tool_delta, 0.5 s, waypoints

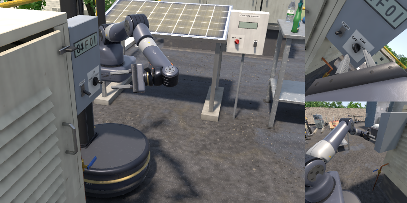R -145 462 1135, -99 7 -7, -10 -84 53, 44. Camera 1425, 1 44 90, 100 -2 0

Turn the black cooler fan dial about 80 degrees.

R505499520500500500491
